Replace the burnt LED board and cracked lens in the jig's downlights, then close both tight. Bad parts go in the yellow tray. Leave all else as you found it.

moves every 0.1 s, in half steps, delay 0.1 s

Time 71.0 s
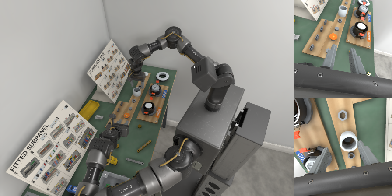C548 R480734484499600500404499528065e536644500 L463720402516554582598500480030e441681283

R553500407
R553500407
R550500411
R548500414
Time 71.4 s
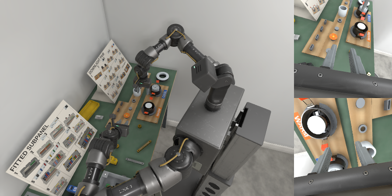C548 R490734465499600501404499528056e536643499 L463720402517554582598500480030e441681283

R537500431
R528502450
R516502474
hold
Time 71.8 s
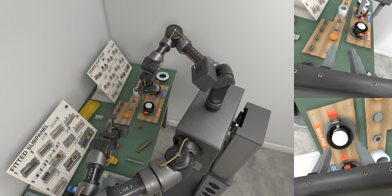C548 R497734453499600501404499528056e533643497 L463720402516554582598500480030e441681283

hold
hold
hold
R500520498
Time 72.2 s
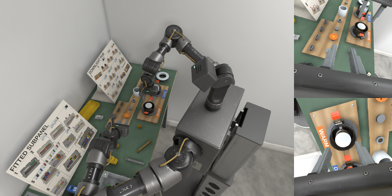C548 R497734452499600500404499528056e533643497 L463720402516554582598500480030e441681283

R500538498e488522498
R500546500e486528498
R500542502e488524498
R500536500e490524500
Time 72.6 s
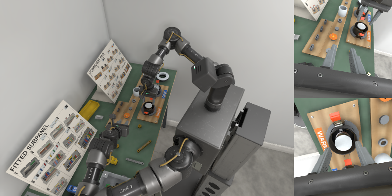C548 R497741452500600500404500528056e531648497 L463720402516554582598500480030e441681283

R500528500e492522501
R502516500
hold
R500500500
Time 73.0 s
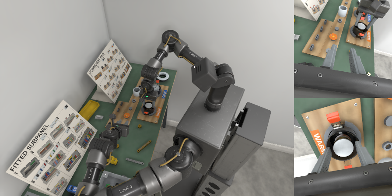C548 R497746452500600500404500528056e530651497 L463720402516554582598500480030e441681283

hold
R500500500500500500491
hold
hold
hold
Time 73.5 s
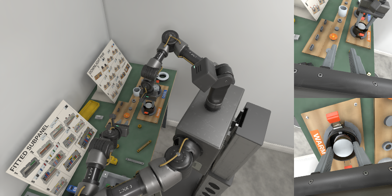C548 R497746452500600500404500528047e530651497 L463720402516554582598500480030e441681283

R500502500
R500508500
R500510500
R500508500
hold
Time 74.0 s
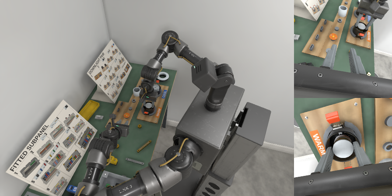C548 R497747452500600500404500528047e530652497 L463720402516554582598500480030e441681283

hold
R500498500500500500460
R500498500500500500460
R500500500500500500460
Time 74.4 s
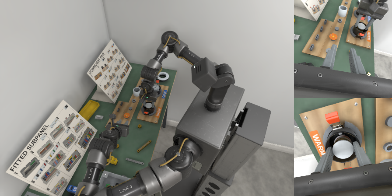C548 R497747452500600500404500528045e530652497 L463720402516554582598500480030e441681283

R502500500500500500490
R502500500500500500490
R500500500500500500490
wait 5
R502488500
R502474500
